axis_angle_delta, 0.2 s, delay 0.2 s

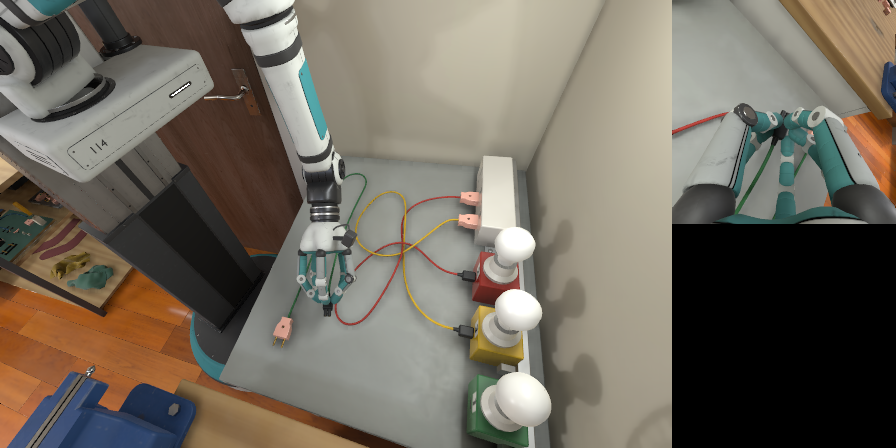R 532 -20 86, 33 -73 -60, -94 -23 -24, 18, tips 0 -16 144, 13 -4 143, 8 11 143, -8 19 146, -17 -11 146. Camera 743 -192 633, -40 48 -78, 86 48 -15

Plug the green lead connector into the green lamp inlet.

position: 5.1 -1.4 1.2; rotation: -0.01 0.00 1.00 17.5; gripper: 0.2; thumb: 0.0 0.0 -0.1; index: -0.1 0.0 -0.1; middle: 0.0 -0.1 0.0; ring: 0.0 -0.9 -0.2; little: 0.5 0.7 -0.3
